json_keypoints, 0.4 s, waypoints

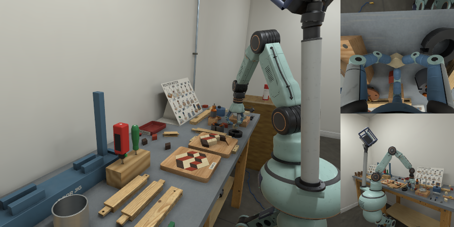R 249 -345 29, -1 0 -100, 54 84 0, 28, tips 0 -23 133, 18 10 132, -19 11 133. Base. Camera 21 1004 487, 44 -85 -29, -89 -46 2
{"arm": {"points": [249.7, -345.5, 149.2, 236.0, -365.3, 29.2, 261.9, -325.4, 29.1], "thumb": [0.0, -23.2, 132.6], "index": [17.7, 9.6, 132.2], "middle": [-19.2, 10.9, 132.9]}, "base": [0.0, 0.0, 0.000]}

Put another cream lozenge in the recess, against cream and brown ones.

{"arm": {"points": [255.7, -298.4, 193.2, 246.0, -311.9, 73.3, 263.8, -284.6, 73.2], "thumb": [0.0, -20.8, 131.3], "index": [15.1, 8.9, 130.4], "middle": [-15.1, 9.0, 130.1]}, "base": [-0.1, 0.1, 0.000]}
